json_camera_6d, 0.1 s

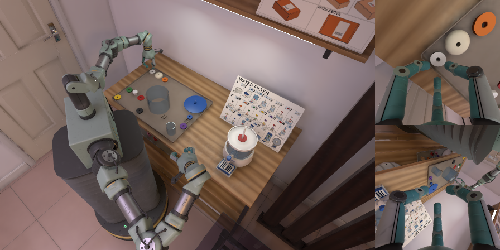R -26 138 1097, -27 -19 94, -25 -93 -26, 40, tips 0 -28 147, 24 14 147, -24 14 147. L -272 -443 1806, 2 59 81, 64 61 -46, 35, tips 0 25 147, 22 -13 146, -22 -13 146. Base. Camera 1268, -2 -59 -81
{"right": {"position": [-0.026, 0.138, 1.097], "rotation": [-0.930, 0.305, -0.206, -0.247, -0.932, -0.264], "gripper": 0.040, "thumb": [0.000, -0.028, 0.147], "index": [0.024, 0.014, 0.147], "middle": [-0.024, 0.014, 0.147]}, "left": {"position": [-0.272, -0.443, 1.806], "rotation": [0.764, -0.528, 0.369, 0.644, 0.610, -0.461], "gripper": 0.035, "thumb": [0.000, 0.025, 0.147], "index": [0.022, -0.013, 0.146], "middle": [-0.022, -0.013, 0.146]}, "base": [0.000, 0.000, 0.000]}

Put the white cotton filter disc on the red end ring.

{"right": {"position": [-0.026, 0.138, 1.097], "rotation": [-0.930, 0.304, -0.207, -0.246, -0.932, -0.265], "gripper": 0.040, "thumb": [0.000, -0.029, 0.147], "index": [0.024, 0.014, 0.147], "middle": [-0.025, 0.014, 0.147]}, "left": {"position": [-0.270, -0.432, 1.820], "rotation": [0.770, -0.522, 0.366, 0.638, 0.615, -0.464], "gripper": 0.035, "thumb": [0.000, 0.025, 0.147], "index": [0.022, -0.013, 0.146], "middle": [-0.022, -0.013, 0.146]}, "base": [0.000, 0.000, 0.000]}
